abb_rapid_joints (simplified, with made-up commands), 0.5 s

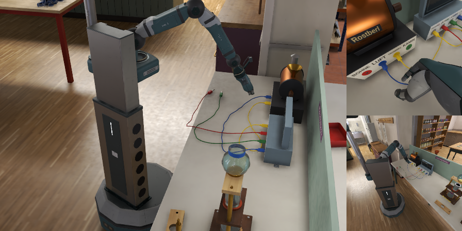R joints 47 58 92 3 92, 518 -441 872, 69 14 -71, -41 -73 -55, 15, tips 15 25 124, 15 69 126, 6 43 72. Torso joints 732. Base. Camera -1240 -1388 1970, 63 55 -54, 65 -76 -2
MoveAbsJ [46.9,58.0,92.1,3.3,91.8], v10, fine, tool0;
g_MoveTo 15.4;
Set_thumb [15.1,25.3,124.2];
Set_index [15.0,68.6,125.7];
Set_middle [6.2,42.9,72.4];
Set_torso [732.3];
Set_base [0.0,0.0,0.0];

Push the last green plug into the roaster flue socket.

MoveAbsJ [44.7,53.8,105.8,-11.6,72.6], v150, fine, tool0;
g_MoveTo 15.5;
Set_thumb [14.4,25.1,124.1];
Set_index [14.6,68.8,125.6];
Set_middle [6.2,43.9,74.6];
Set_base [0.1,0.0,0.0];
